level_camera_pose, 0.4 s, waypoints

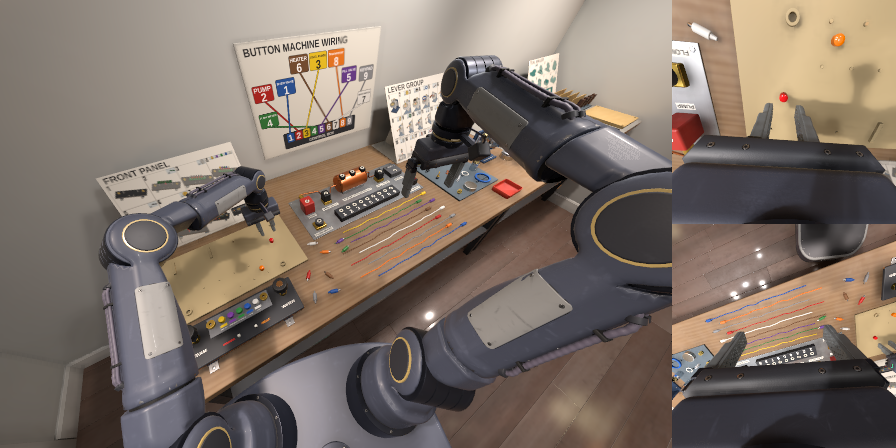R 222 349 422, 0 100 0, -95 0 -31, 110. L -246 623 512, 0 100 0, -85 0 -52, 31. Base. Camera 704, 0 76 66, 100 0 0
R556587356500600500405500469110 L438656378500600500415500448031 B500500500

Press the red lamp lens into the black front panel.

R555587355500600500405500469110 L438661378500600501415500448031
